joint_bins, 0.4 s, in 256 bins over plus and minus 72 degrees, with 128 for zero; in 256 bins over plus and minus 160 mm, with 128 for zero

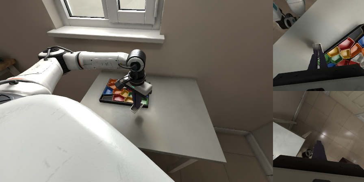R joints 130 60 -113 101 -69 98 75, 430 -330 262, 0 0 -100, -59 -81 0, 0. L joints 67 61 -72 121 -100 94 57, 383 260 70, 0 -1 -100, 0 100 -1, 8. Torso joints 326. Base. Head 40 46. Camera 132 52 516, 53 45 -72, 64 -77 0

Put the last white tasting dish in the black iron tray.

128 128 128 128 128 128 128 0 122 161 131 126 134 117 40 20 128 128 128 128 128 128
